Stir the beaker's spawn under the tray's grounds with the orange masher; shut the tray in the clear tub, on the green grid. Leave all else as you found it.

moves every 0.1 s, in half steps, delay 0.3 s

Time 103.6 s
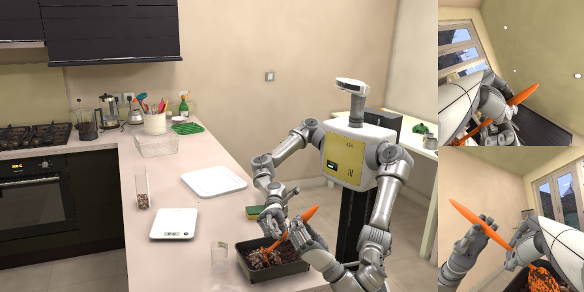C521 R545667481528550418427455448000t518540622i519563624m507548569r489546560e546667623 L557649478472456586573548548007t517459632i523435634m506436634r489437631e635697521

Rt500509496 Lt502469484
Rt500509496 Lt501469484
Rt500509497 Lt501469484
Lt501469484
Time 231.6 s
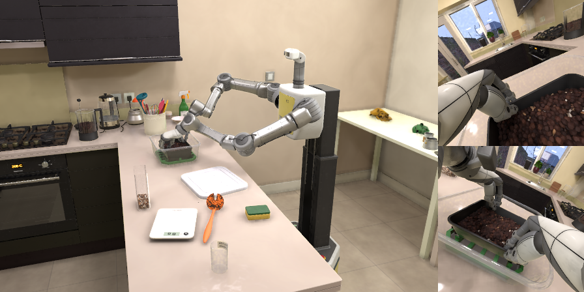C521 R439684772505597477407496462000t517542635i525555636m506556636r489557631e507609865 L416684732473595516592521534000t517458634i525443635m507445636r489445631e530663690

Rt503525490 Lt493482493
Rt503525490 Lt493482493
R502496500t503525490 Lt493482493
Rt503525490 Lt493482493
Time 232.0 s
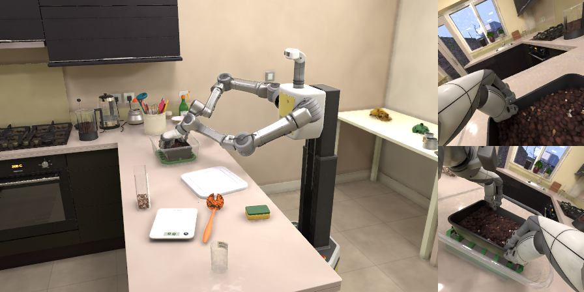C521 R439684772505597477407496462000t517542635i525555636m506556636r489557631e507609865 L416684732473595516592521534000t517458634i525443635m507445636r489445631e530663691

Rt503525490 Lt493482493
Rt503525490 Lt493482493
Rt503525490 Lt493482493
Rt503525490 Lt493482493
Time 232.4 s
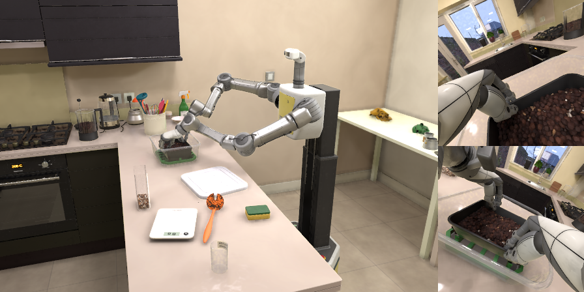C521 R439684772505597477407496462000t517542635i525555636m506556636r489557631e507609865 L416684733473595516592521534000t517458634i525443635m507445636r489445631e530663691

Rt503525490 Lt493482493
Rt503525490 Lt493482493
Rt503525490 Lt493482493
R504498499t501513496i499494498m500495498r500499500 L504498499t496491497i499504498m500503499r500503499
R504502499t500499500i500499500m500499500r500499500 Lt500501500i500501500m500501500r500501500
Ri500501500m500501500r500501500 Li500499500m500499500r500499500
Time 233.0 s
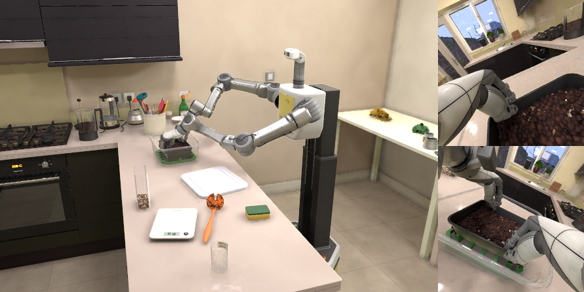C521 R439684772505597477407496462000t517542635i525555636m506556636r489557631e507609865 L416684733473595516592521534000t517458634i525443635m507445636r489445631e530663691

R503502497
Rt500500499i500501500m500501500r500502500 Lt500500499i500499500m500499500r500499500
Ri500501500m500501500r500502500 Lt500501500i500499500m500498500r500498500
Rt499496500i500506500m500506500r500505500 Lt499505500i500495500m500495500r500495500
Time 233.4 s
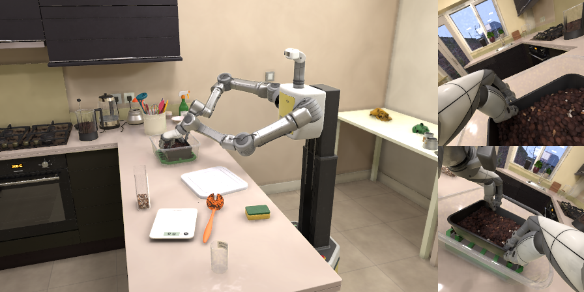C521 R439684772505597477407496462001t517540635i525557636m507557637r489557631e507610865 L416684733473595516592521534001t517460634i525442635m507444636r489444631e530663691

R504498499t499493500i499510500m500509499r500508500 Lt499507500i500494500m500491499r500491500
Rt499494499i500508499r500508500 Lt499505500r500492500
Rt500498499r500504500 Lt500501500i500497500m499495500
Rt500501500m500501500 Lr499498500
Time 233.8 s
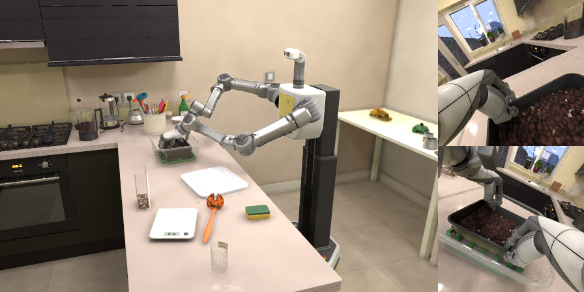C521 R439685772505597477407496462007t516537635i525560636m507561636r489561631e507610865 L416684733473595516592521534008t516463634i525438635m507440636r489441631e530663691

hold
Rt500501500 Lr500499500
hold
L504496499
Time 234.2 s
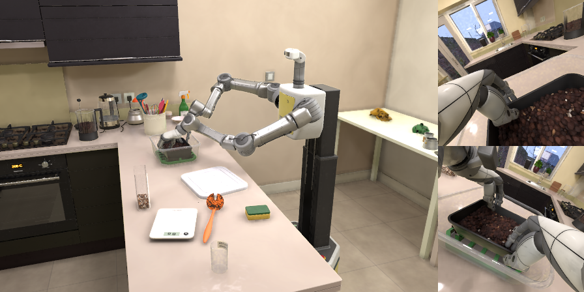C521 R439685772505597477407496462016t516534634i525567635m507567636r489567631e507610865 L416684733473595516592521534016t516466634i525434635m506433635r489434631e530663691

R504496499
R504490499 L503490497
R502482500 L503480497
R501464498 L504462499
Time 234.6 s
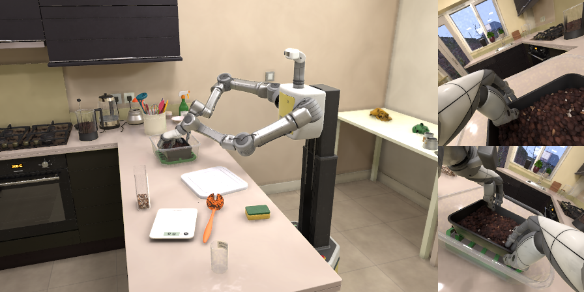C521 R439685772505597477407496462015t516535634i525567635m507567636r489567631e507610865 L416684733473595516592521534016t516466634i525434635m506433635r489433631e530663691

R503442497 L504442499
R503422497 L503424497
R504412499 L503412497
R504420499e509450496 L502418500
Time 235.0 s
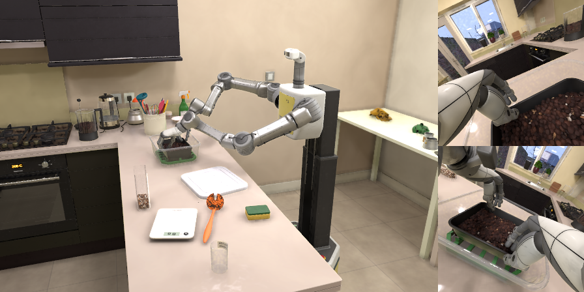C521 R439680772505597477407496462015t516535634i525567635m507567636r489567631e507608865 L416679733473595516592521534016t516466634i525434635m506433635r489433631e529661690

R504440499 L502440500
R501466498 L502466500
R501484498
L503496497
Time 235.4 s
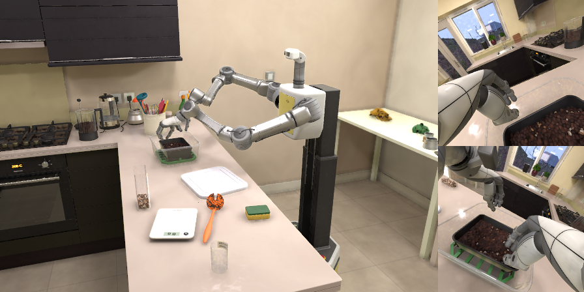C521 R440664772505597477407496463015t516535634i525567635m507567636r489567631e510598866 L416663733473595516592521534016t516466634i525434635m506433635r489433631e526654690

hold
hold
hold
hold
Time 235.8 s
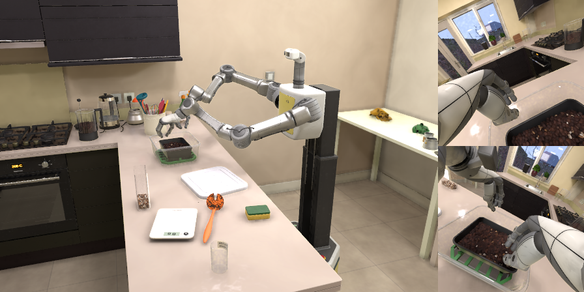C521 R439661772505597477407496462015t516535634i525567635m507567636r489567631e511595866 L416661733473595516592521534016t516466634i525434635m506433635r489433631e525652691

R501500498 L504500499
hold
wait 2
R511492495500504498500t500498500i500502500m500502499r500502500 L517490494502496500500t500502500i500497500m500498500r500497500
R519484495499508496500t499495500i500505501m500505500r500506500 L534482486503490497500t499506500i500493500m500494500r500494500e502500483
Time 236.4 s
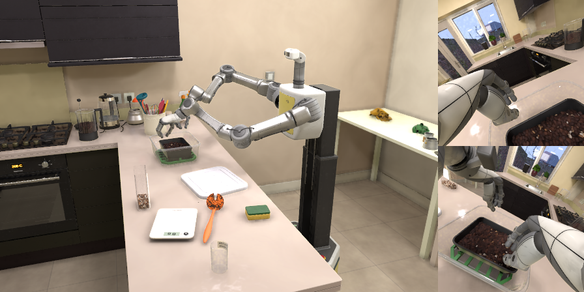C521 R439662772505597477407496462015t516535634i525567635m507567636r489567631e510595865 L416661733473595516592521534016t516466634i525434635m506433635r489433631e525652691

R535468492501516494500t499492500i500508500m500508500r500509500 L560468476507480496500t499509500i500491500m500491500r500491500e504494456
R549458489500524492500t498490500i500510500m500510500r500510500 L583458468511474493500t498510500i500489500m500489500r500490500e505484435
R558452484500528490500t498489500i500511500m500511500r500510500 L598454462514468490500t498511500i500489500m500489500r500489500e507490443
R558454484499530488500t498489500i500511500m500511500r500510500 L601454460514466489500t498511500i500489500m500489500r500489500e510502463
